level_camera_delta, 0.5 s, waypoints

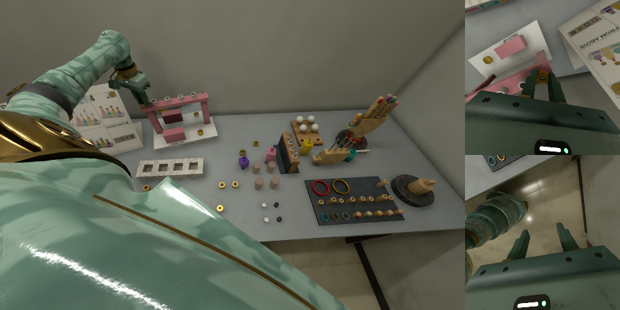R 479 391 -46, 0 100 0, 100 0 -7, 54. L -371 450 572, -1 100 0, -93 -1 37, 23. Base. Head 35 56. Camera 664, 0 83 56, 100 0 0

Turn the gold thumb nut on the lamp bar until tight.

R500500500 L500499500500458500512 B500500500 E500500
